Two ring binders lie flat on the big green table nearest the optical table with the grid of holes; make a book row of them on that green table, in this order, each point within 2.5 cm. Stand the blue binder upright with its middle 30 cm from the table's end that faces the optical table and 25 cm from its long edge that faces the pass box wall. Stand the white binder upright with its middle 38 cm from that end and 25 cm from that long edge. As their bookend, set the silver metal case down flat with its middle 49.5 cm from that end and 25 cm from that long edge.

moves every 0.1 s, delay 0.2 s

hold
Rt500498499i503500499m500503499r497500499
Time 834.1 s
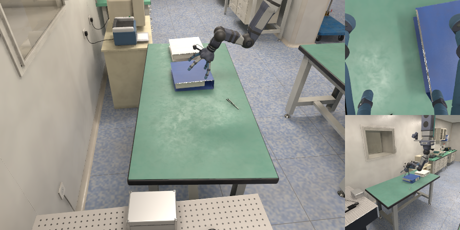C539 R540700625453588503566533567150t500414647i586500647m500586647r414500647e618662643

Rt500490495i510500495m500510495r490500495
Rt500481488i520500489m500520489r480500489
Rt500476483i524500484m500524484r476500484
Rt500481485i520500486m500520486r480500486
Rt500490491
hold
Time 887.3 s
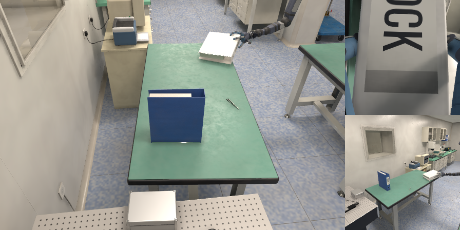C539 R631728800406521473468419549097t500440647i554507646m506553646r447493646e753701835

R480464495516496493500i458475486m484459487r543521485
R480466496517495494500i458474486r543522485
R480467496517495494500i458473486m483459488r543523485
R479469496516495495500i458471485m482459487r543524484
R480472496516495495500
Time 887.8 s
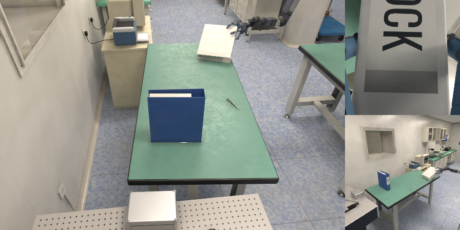C539 R621710797412538474456412519098t500440646i554507646m506553646r447494646e741698832

R480474496516495496500i459470485m481459487r543525484
R481475496516494496500r543526483
R482476497516493497500
R483477497516492498500m479459487r543528483
R483478497516492498500
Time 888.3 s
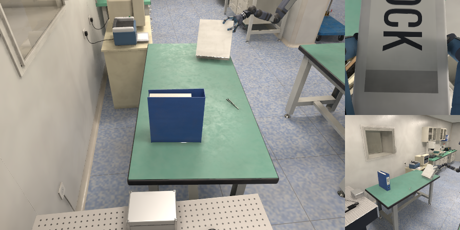C539 R611697794418552475450414487098t500440646i554507646m506554646r447494646e724690827

R483478496515492499500
R483479497515491500500t501529496i459470486m478458486
R483480497515490501500
R483480497514490502500t501529496m476459486
R484480496513490504500
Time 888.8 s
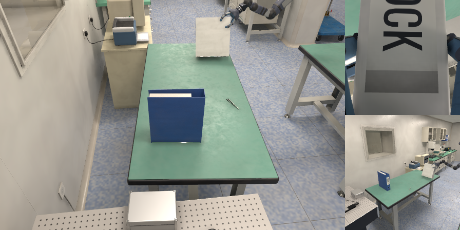C539 R603687792424561478453425454098t500439646i554506646m506553646r447494646e710679823

R484481495512489505500
R485482495512489505500t501530496i460471486m474459485
R486484497510490506500
R489486497508492506500
R491490498506494505500t501530496m473459484
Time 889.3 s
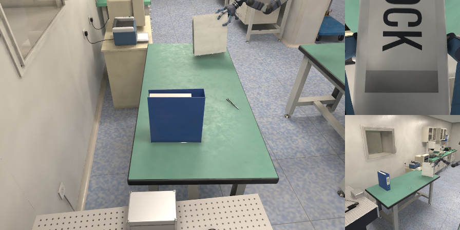C539 R595680790427566479467440427098t500439646i555506647m506553647r447494647e700667820

R494492498504496504500
hold
hold
R499497499499500504500t501530496m472459484
R499497499498500505500
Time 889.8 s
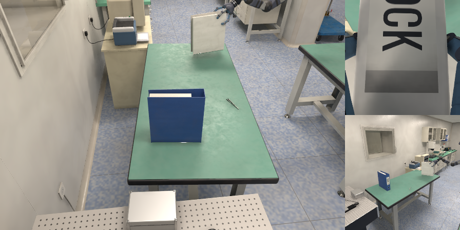C539 R592677789427566479475446420098t500439646i555506647m506553647r447494647e696662820

R499496500498500505500
hold
R499497500499500504500
B502501500
R499497499499500504500 B505503499
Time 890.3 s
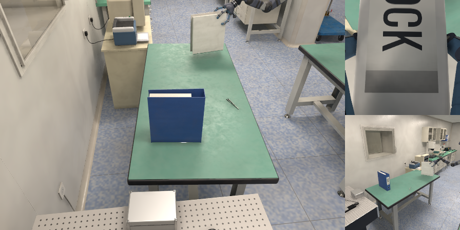C539 R592677789426564478476445420098t500439646i555506647m506553647r447494647e697663820

R499496499 B509506498
B512509498
Rt501530496 B516512498
Rt501530496i459471485 B519514497
Rt501530496 B523516496
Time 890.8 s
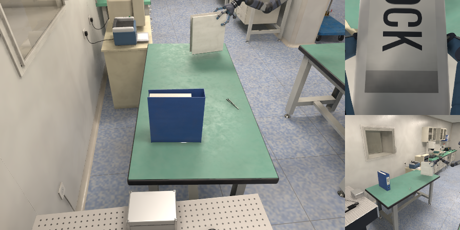C539 R591677785425563479476445420098t500439646i555506647m506553647r447494647e697664816

Rt501530496 B526518496
Rt501530496 B529521495
Rt501530496 B532523495
Rt501530496 B535525494
Rt501530496 B538527494
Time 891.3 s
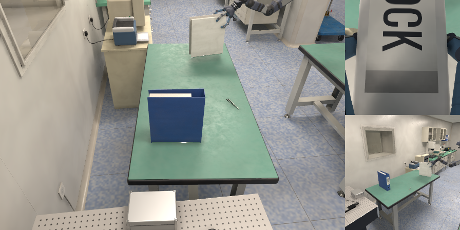C539 R589677771425563480475445420098t500439646i555506647m506553647r447494647e695664801

Rt501530496 B541529493
Rt501530496 B543531493
Rt501530496 B546533492
Rt501530496i458471485 B548535492
Rt501530496 B550536492
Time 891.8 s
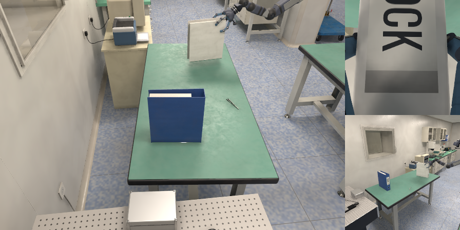C539 R585677748425563482473445421098t500439646i555506646m506553647r447494647e692664777

Rt501530496 B552537492
Rt501530496 B555538491
Rt501530496 B556540491
Rt502530496 B557541490
Rt502530496 B558542490
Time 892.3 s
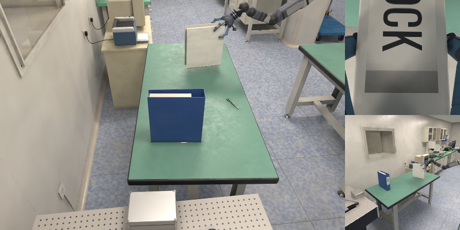C539 R578677720424563484470445422098t500439646i555506647m506553647r447494647e686664746

Rt502530496 B560542490
Rt502530496 B561543490
Rt502530496 B561544490
Rt502530496 B561544490
Rt502530496 B562544490
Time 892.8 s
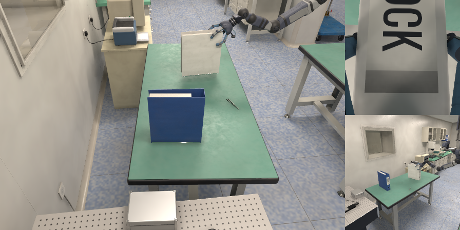C539 R570677687424563487468445423098t500439646i555506647m506553647r447494647e679664709

Rt502530496 B562544490
Rt502530496 B562544490
Rt502530496 B561543490
Rt502530496 B560543490
Rt502530496i457472484 B559542490
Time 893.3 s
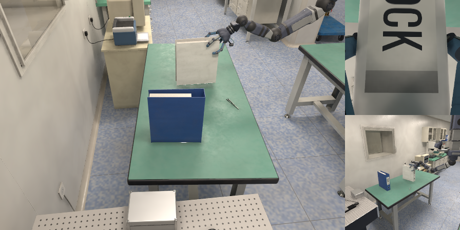C539 R560677654423563490465445425098t500439646i555506647m506553647r447494647e670664672

Rt502530496 B559542490
Rt502530496 B558541491
Rt502530496 B556540491
Rt502530496 B554539491
Rt502530496r542529483 B553537491
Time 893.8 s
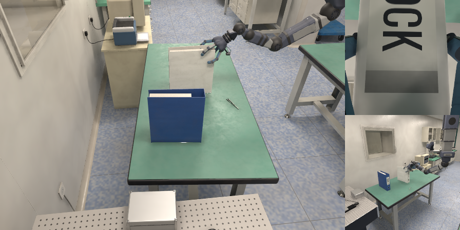C539 R549677622423563493462445426098t500439646i555506646m506553647r447494647e660664636

Rt502530496 B551536492
Rt502530496 B548535492
Rt502530496 B546533492
Rt502530496 B544531493
Rt502530496 B541529494
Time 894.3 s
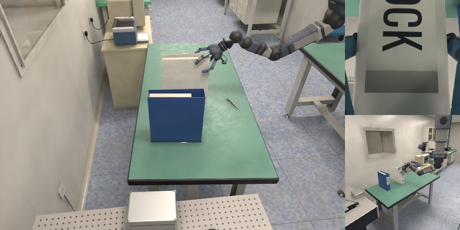C539 R539677595423563495460445427098t500439646i555506646m506553647r447494647e650664605

Rt502530496 B538527494
Rt502530496 B535525494
Rt502530496 B532523494
Rt502530496 B529521495
Rt502530496 B526519496
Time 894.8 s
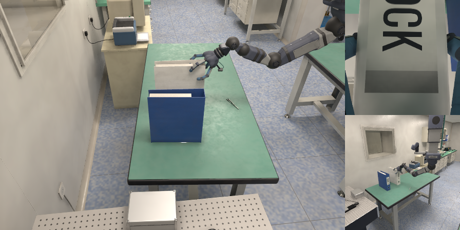C539 R531677575423563497458445428098t500439646i555506646m506553647r447494647e641664581

Rt502530496 B523517496
Rt502530496 B520514497
Rt502530496 B516511497
Rt502530496 B512509498
Rt502530496 B509507499
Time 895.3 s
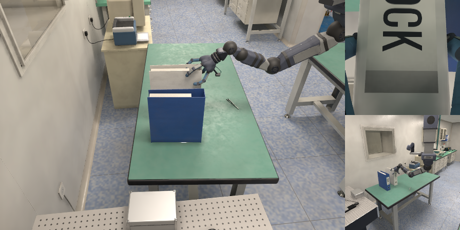C539 R525677563422563498457445429098t500439646i555506646m506553647r447494647e636664566

Rt502530496 B506504499
Rt502530496
Rt502530496
Rt502530496
Rt502530496
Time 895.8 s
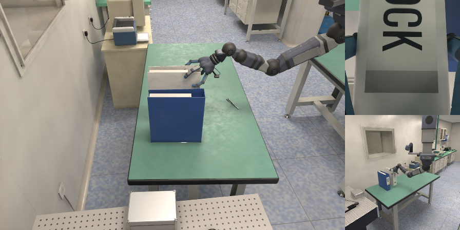C539 R524677560422563499456445429098t500439646i555506646m506553647r447494647e634664562

Rt502530496
Rt502530496
Rt502530496
Rt502530496
Rt502530496
Rt502530496
R500497499t502530496
R501500494t502530496
R502503488t502530496
R503506481t502530496
R504507476501500503500t502530496
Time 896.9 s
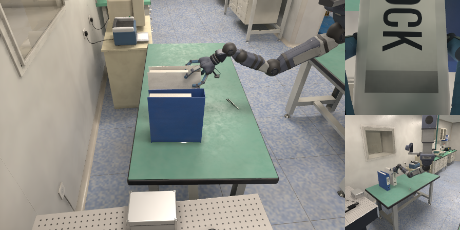C539 R524677559422563499456445429098t500439646i555506647m506553647r447494646e634664561

R504509474t502530496
R504510476t502530496
R503511483t502530496
R501510490500500502500t502530496
R500507495t502530496
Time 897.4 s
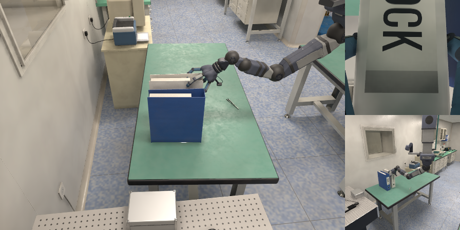C539 R527683547423563499456446428098t500439646i555506646m506553647r447494647e637667552

R499505498t502530496
Rt502530496
R500501499500500501500t502530496
Rt502530496
Rt502530496
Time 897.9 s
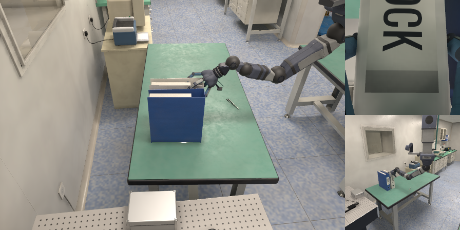C539 R527687544422563499457446428098t500439646i554506647m506553647r447494646e639669551

R500497500500500503500t502530496
Rt502530496
Rt502530496
Rt502530496
R500497500500500503500t502530496
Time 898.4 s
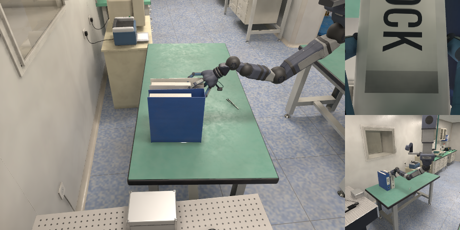C539 R527687544422562500457446428098t500439646i554506646m506553647r447494646e639669550

Rt502530496
Rt502530496
Rt502530496
R499500500500500500500t501527498i458476486m476460486r542524485
Rt501512500i477490496m490478496r522511496
Rt500499500i500500501m500500501r500500501
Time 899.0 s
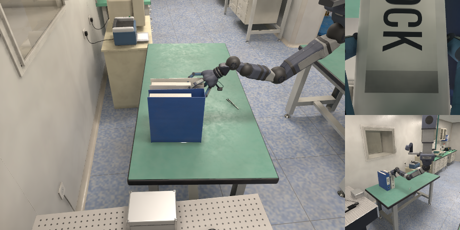C539 R527687544422562499457446428098t500439646i554506646m506553647r447494646e639669550

Ri501500500m500501500r499500500
Rm499501500
Rt500501500i500499500m498501500r499502500
Rt500499500i501499500m498502500r498502500
Rt500495500i506497500m497507500r493503500
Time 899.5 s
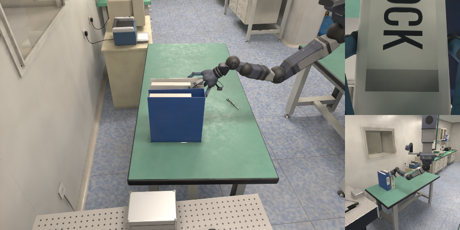C539 R527687544422563499457446428102t500437646i557507647m507555647r446492647e639669551

Rt500491500i511496500m496513499r486504500
Rt500487500i515493499m494516499r482507499
Rt500494500i509496499m496510499r490505499
Rt500501500i503497500m497504500r496503500
Rr501501500
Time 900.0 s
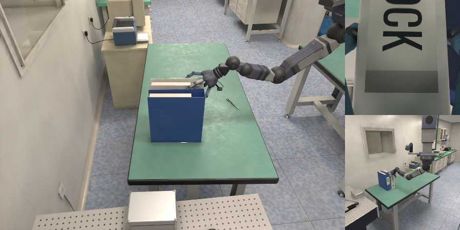C539 R527687544422562499457446428127t500426646i569502647m502569647r431498647e639669550

Rt500504500
Rm500499500
R505501500500500499500
R511503500500500500500
R521504499500500504500
R531504500500500508500
R537504500500500510500
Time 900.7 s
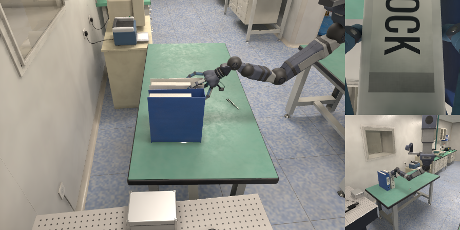C539 R530688544421562499457445428124t500430646i570500647m500570646r430500646e641671550

R538503501500500510500
R539503498499498509500
R539504495499496508500
R538508488499492505500
R536513480500488500500
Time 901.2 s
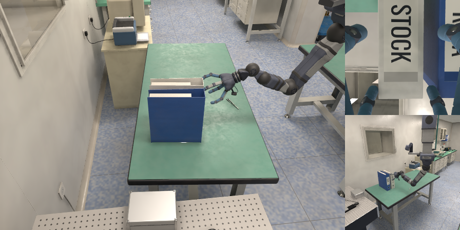C539 R551689544412548497469438428124t500430646i570500647m500570646r430500646e661689552

R528514474503486497500
R517513469508486497500
R508511466511486498500
R505509465511485498500
R505508466511485499500
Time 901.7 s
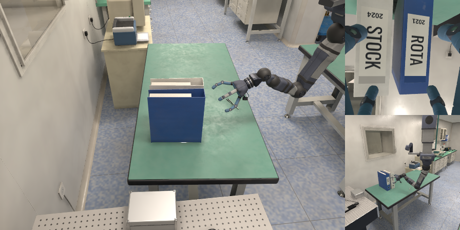C539 R565696531415550482485444418124t500430646i570500647m500570646r430500646e676696556

R506508467512486499500
R508508466512486499500
R508508466511486500500
R509508467511486500500
R510508467511486500500
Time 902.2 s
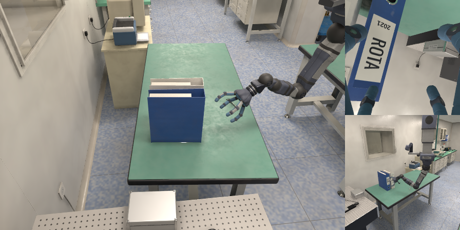C539 R569700513422556471508464407124t500430646i570500647m500570646r430500646e674695552

R511507468511485501500
R512508469510485501500
R513507469510486501500
R514507469510486501500
R513506472509486501500
